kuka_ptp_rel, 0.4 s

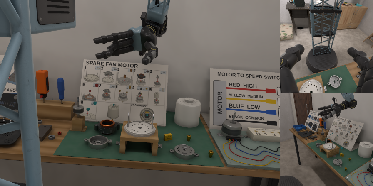R joints 36 69 26 81 -16 105 -78, 529 -175 1143, -89 29 -34, 28 96 7, 110, tips 0 -68 176, 30 121 160, 0 65 178, -30 121 160. Torso joints 795. Base. Camera -286 -278 1285, 95 6 -32, 9 -99 6

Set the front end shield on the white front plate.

PTP_REL {A1 -13.52, A2 0.31, A3 1.10, A4 9.81, A5 -25.68, A6 -8.72, A7 -9.18}
SET_index({index_x 0.0, index_y -1.5, index_z 1.4})
SET_ring({ring_x 0.0, ring_y -1.5, ring_z 1.4})
